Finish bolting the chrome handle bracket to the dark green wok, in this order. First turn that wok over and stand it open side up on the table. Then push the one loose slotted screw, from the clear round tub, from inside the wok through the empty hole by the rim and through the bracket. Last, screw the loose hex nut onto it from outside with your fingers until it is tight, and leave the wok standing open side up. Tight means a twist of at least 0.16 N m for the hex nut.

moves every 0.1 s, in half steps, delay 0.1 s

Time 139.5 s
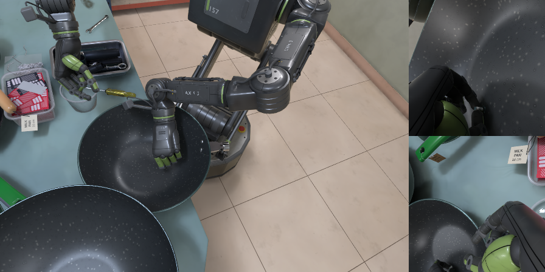C557 R448641364574542448439574473008t515530624i515563625m506544574r491540566l479539560e420615472 L501687342531594487508511599000t518463605i519447607m507456567r490459560l479460554e557614357

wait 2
Lt500499500i500501500
Lt500499500
Lt500502500i500498500
Lt500504501i500496500
Lt500506501i499495500
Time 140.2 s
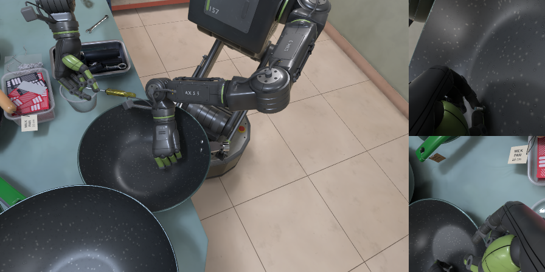C557 R449641364574542448439574473008t515530624i515563625m506544574r491540566l479539560e420615472 L501687342531594487508511599000t517464606i519446607m507456568r490459560l479460554e557614357

hold
Lt500503500
Lt500499499i500497500m500500502r500500502l500500502
Lt500498500i500497500m500501504l500501504
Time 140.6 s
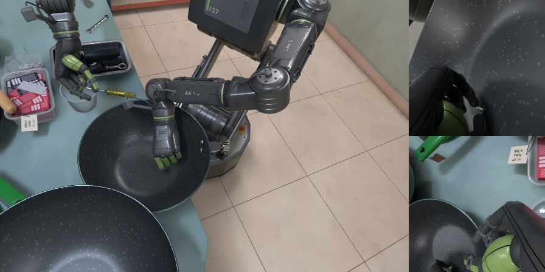C557 R449641364574542448439574473008t515530624i515563625m506544574r491540566l479539560e420615472 L501687342531594487508511599005t517469606i518442608m507456568r490459560l479460554e557614357

Lm500501505r500500502l500501504
Lm500500504r500500502
Lr500500502l500500502
Lr500500502
Lm500500501r500500502
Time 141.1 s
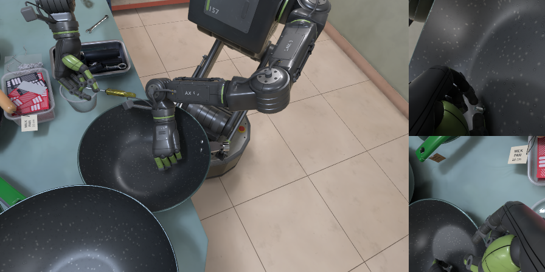C557 R449641364574542448439574473008t515530624i515563625m506544574r491540566l479539560e420615472 L501687342531594487508511599005t517467606i518439608m507456573r490459564l478461559e557614357

hold
hold
L501498502502500506500
L501496502504500512500
L503496500506500515500
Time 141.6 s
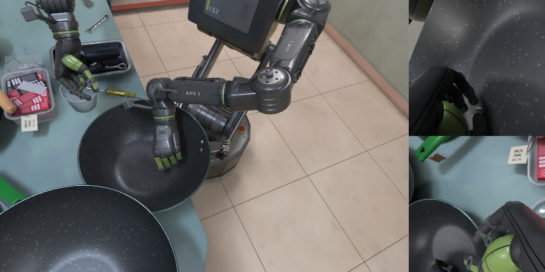C557 R448641364574542448439574473008t515530624i515563625m506544574r491540566l479539560e420615472 L501687342529595488508510599005t517467606i518439608m507457574r490459566l478461560e558614356

L503498500509502518500
L501498502508502521500
L501498502508500521500
L501498502507500520500
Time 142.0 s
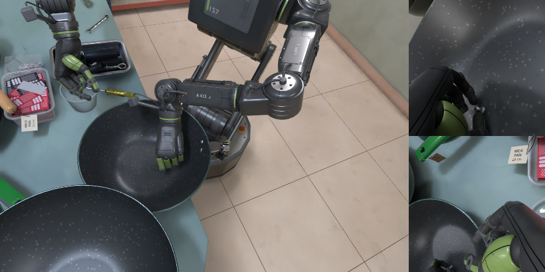C557 R449641364574542448439574473008t515530624i515563625m506544574r491540566l479539560e420615472 L500687342515599494508505600005t517467606i518439608m507457574r490459566l478461560e565614353

L500498500507502520500
L500498500508502517500
L503498500505500514500
hold
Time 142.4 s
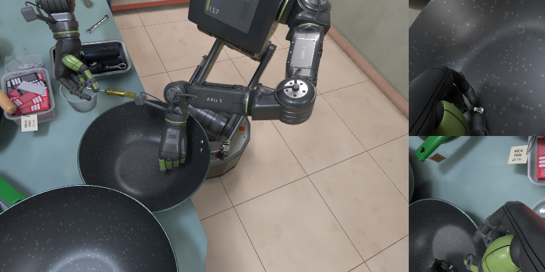C557 R449641364574542448439574473008t515530624i515563625m506544574r491540566l479539560e420615472 L499687342502600499508501600005t517467606i518439608m507457574r490459566l478461560e572615351

L503498500501500502500
hold
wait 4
L503500500
hold
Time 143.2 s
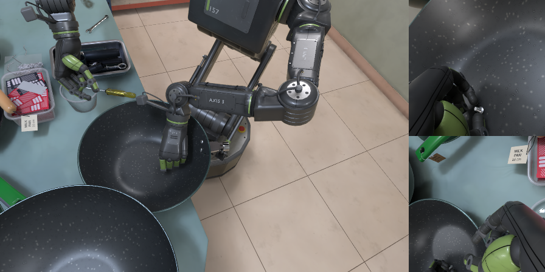C557 R449641364574542448439574473008t515530624i515563625m506544574r491540566l479539560e420615472 L499687342500600500508500600005t517467606i518439608m507457574r490459566l478461560e573616351

hold
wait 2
L500496500
hold
hold
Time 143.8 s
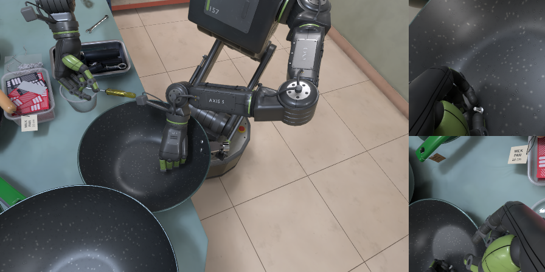C557 R449641364574542448439574473008t515530624i515563625m506544574r491540566l479539560e420615472 L499688342500600500508500600005t517467606i518439608m507457574r490459566l478461560e573616351

hold
Lt500495500i500505500
hold
Li500505500
Li500505500
Li501505500
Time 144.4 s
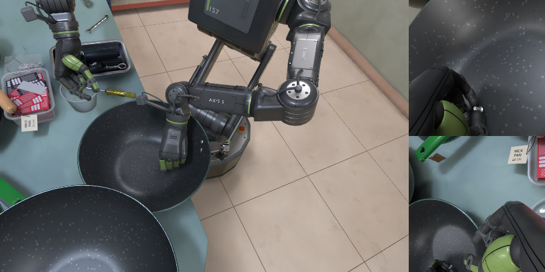C557 R449641364574542448439574473008t515530624i515563625m506544574r491540566l479539560e420615472 L499687342500600500508500600000t517463606i518443608m507457574r490459566l478461560e573616351

Lt500502499i500501499
Lt501500498i501501498m500500497r500500498l501500498
Lt501499498i500501498r500500497
Lt500496499i500503499m500500497l501500497
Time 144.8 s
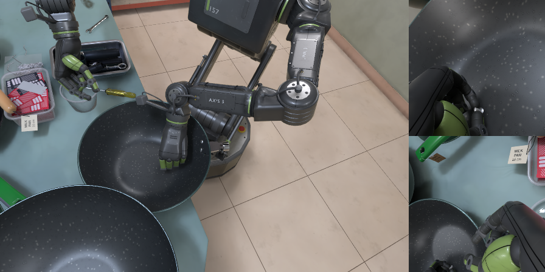C557 R449641364574542448439574473008t515530624i515563625m506544574r491540566l479539560e420615472 L499687342500600500508500600000t517464606i519446607m507456573r490459565l479461559e573616351

Lm500500497r500500497
Lt500497500m500500497l500500498
Lm500500497r499500497l500500498
Lm500500497r499499498l500499498
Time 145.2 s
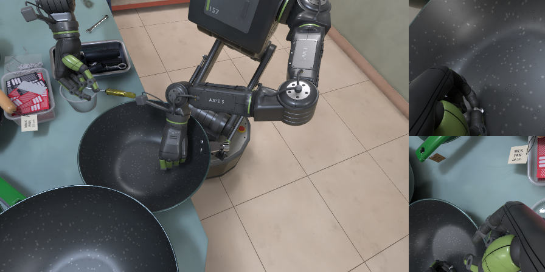C557 R449641364574542448439574473008t515530624i515563625m506544574r491540566l479539560e420615472 L499688342500600500508500600000t517463606i519446608m507456569r491459561l479461556e573616351

hold
hold
hold
hold
hold
